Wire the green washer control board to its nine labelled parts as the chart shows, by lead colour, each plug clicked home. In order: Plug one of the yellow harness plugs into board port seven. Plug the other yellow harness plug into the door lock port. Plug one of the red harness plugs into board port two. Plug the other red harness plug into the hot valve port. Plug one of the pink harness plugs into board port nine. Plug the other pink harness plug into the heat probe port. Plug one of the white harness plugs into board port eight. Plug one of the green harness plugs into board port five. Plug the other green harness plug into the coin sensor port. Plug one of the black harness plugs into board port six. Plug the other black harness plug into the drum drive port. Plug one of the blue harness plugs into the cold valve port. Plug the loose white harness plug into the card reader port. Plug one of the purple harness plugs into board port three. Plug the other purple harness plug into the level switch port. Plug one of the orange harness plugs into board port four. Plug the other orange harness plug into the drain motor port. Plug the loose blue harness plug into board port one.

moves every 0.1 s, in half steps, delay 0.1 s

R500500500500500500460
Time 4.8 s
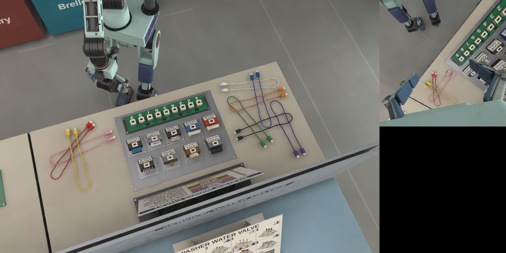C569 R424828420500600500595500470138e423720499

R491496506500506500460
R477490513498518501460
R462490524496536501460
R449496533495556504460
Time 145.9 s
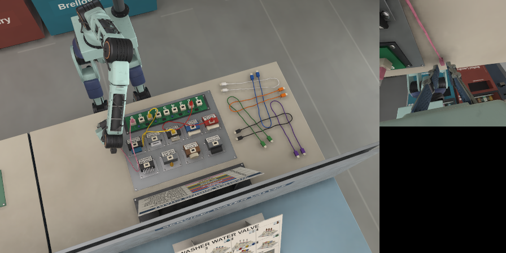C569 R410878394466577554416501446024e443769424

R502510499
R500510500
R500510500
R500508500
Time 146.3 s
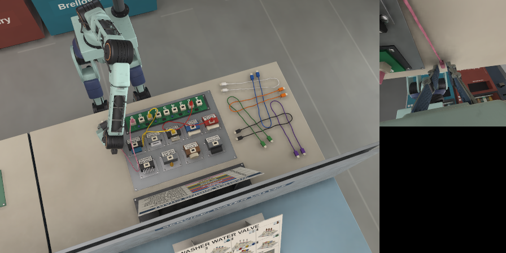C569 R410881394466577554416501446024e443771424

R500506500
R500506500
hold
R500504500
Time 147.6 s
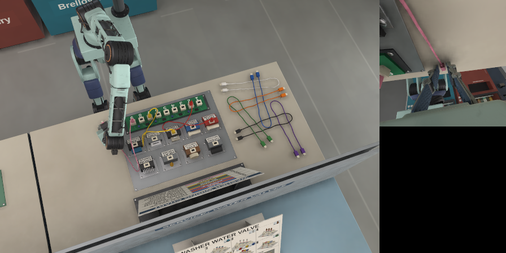C569 R410882394466577554416501446024e444772423

hold
hold
hold
hold
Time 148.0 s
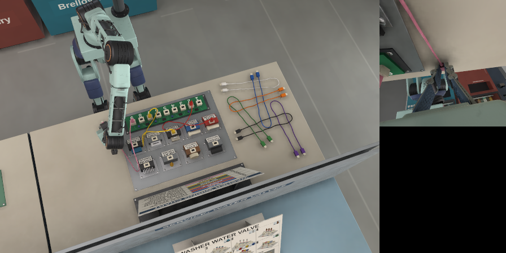C569 R410882395466577554416501446011e444772423

hold
R500496500
R500478500
R502456499
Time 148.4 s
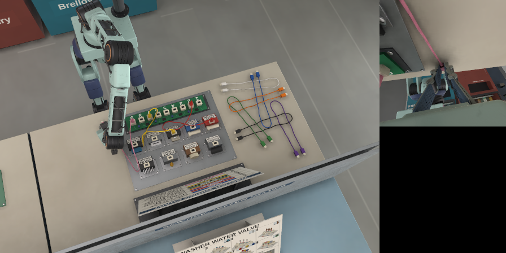C569 R410882395466577554416501446011e444772423

R507428497497498499500
R512408493497496499500
R522392489491492495500
R533384485487484488500
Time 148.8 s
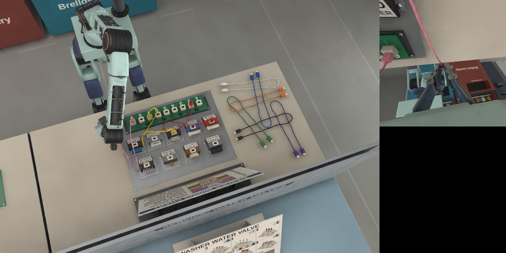C569 R412865394465579551417500444011e443762429

R546384480478476483500
R558392473474472478500
R570404466471466471500
R579418460469460465500
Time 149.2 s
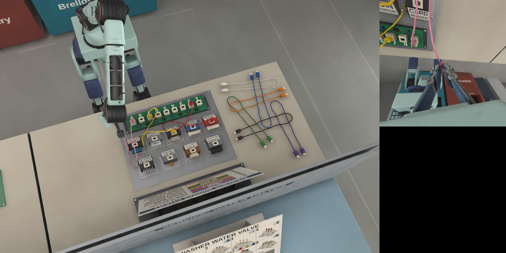C569 R423841389470591530429501429011e440742445

R585432453469456459500
R590448449470456452500
R594466443472454446500
R597480440475452443500
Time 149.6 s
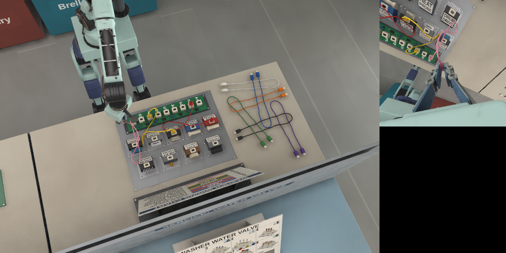C569 R442827378497600503457501410011e431730458

R599498435480450439500
R596516434486450437500
R594534433493452438500
R591550431499454438500
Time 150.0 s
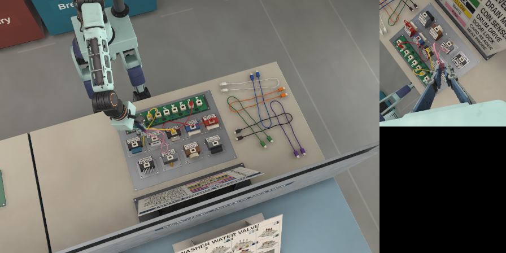C569 R463828365539592498494500400011e424732451

R583568437503458443500
R568580445505464448500
R553582460505474459500
R536582471506484472500
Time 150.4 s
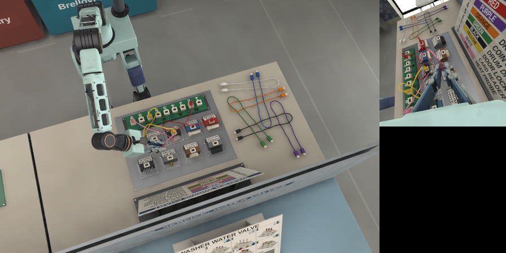C569 R480842353568571518525500403011e419755424

R521572483503492486500
R512562491501498493500
R507546497
R502532499
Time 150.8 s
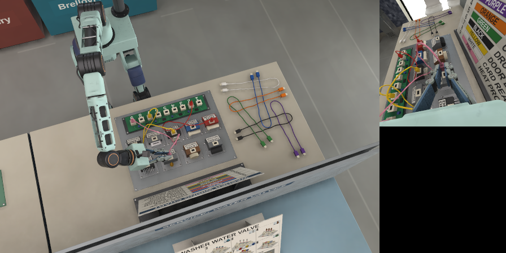C569 R485856350574563524531500405011e418776413

hold
hold
R500502500
hold
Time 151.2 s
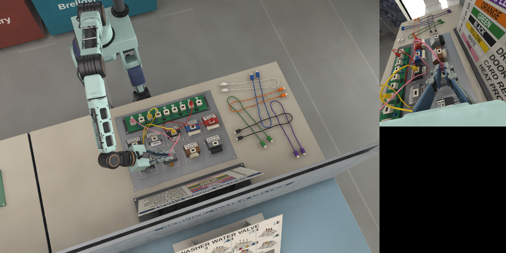C569 R485859350574563524531500405011e418778412

hold
hold
R498502501
R496506501
R497510503500498500500
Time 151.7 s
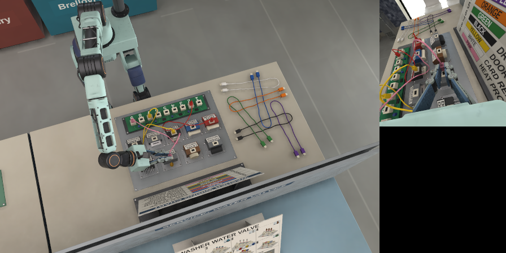C569 R485860350574563524531500405011e418778412

R498510505
R498510505
R497510503501500502500
R497510503
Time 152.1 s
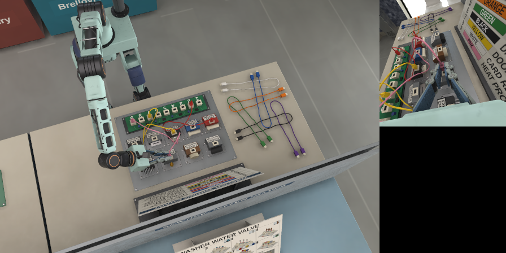C569 R484862351574563524532500405011e418779412

R498510505
R499510503
R500510500
R503510501
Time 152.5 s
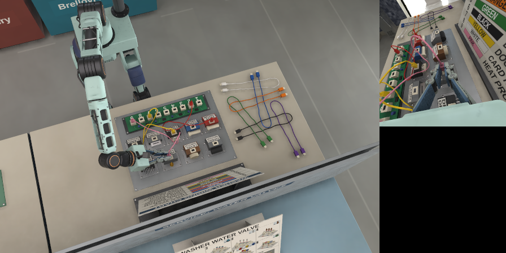C569 R484864352573564525532500405011e418779411

R506506504
R510500504
R512498504
R510500503
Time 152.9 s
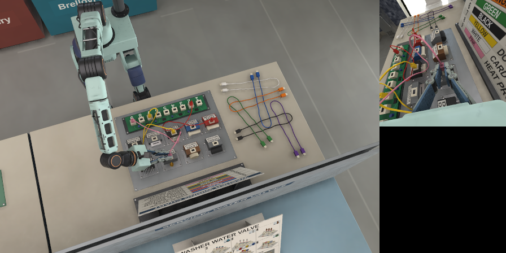C569 R485865352573564525532501405011e419780411

hold
hold
R497498499
R492498497
R488498496
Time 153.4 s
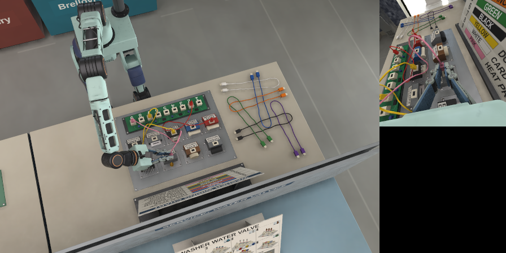C569 R486865352573564525532501405011e419779412

R492502497
R497504499
R500506500
R499504503
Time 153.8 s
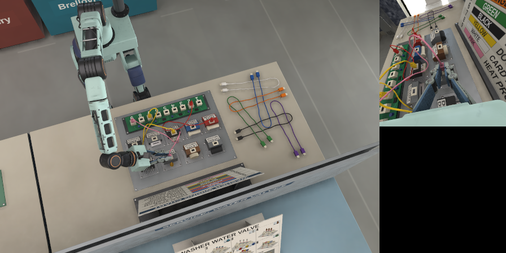C569 R485865352573564525532500405011e419780411

R498502501
R497502499
R499504498
R501504497
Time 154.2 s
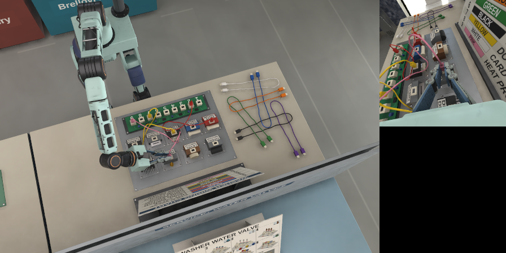C569 R484866352573564525532500405011e418780411

R504504499
R504506500
R501508504
R498508501
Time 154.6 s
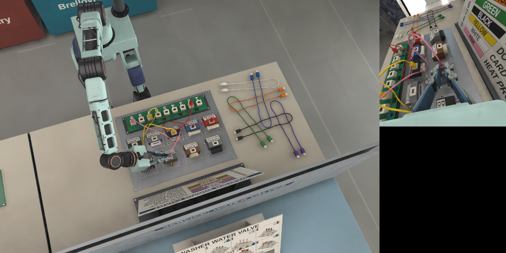C569 R485866352573564524531500405011e419781411

R498510501
R498512501
R498514501
R498514501
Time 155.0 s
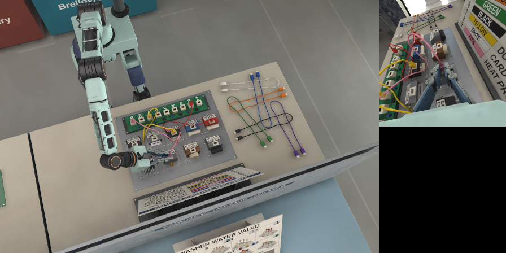C569 R485867352574563524532500405011e418781411

R498516501
R498518501
R498520501
R498522501
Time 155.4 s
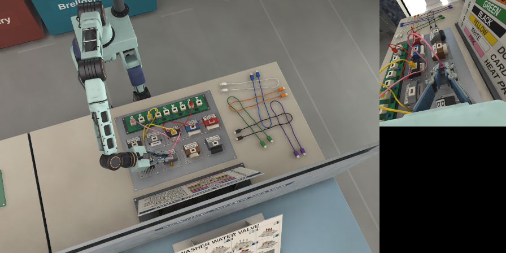C569 R485867352574562525532500405011e418782410

R498526501500500504500
R498520501
R498524501
R498528501
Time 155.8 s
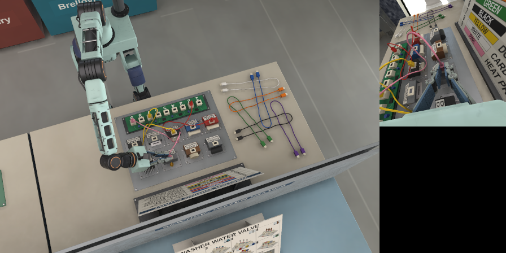C569 R485868352574563524532499405011e418783410

R498532501
R501504497500500500500
R499504498501500504500
hold
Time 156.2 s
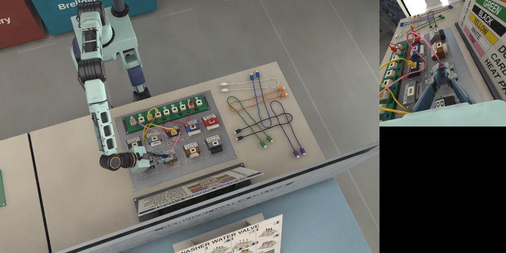C569 R485868352575562525532499405011e418783410

R500504500
hold
hold
R500500500500500500500
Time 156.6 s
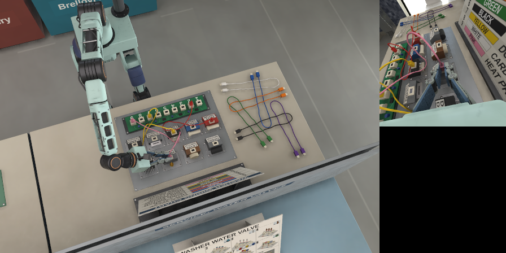C569 R485868352574563525532500405011e418783410

hold
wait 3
R500500500500500500513
hold
hold
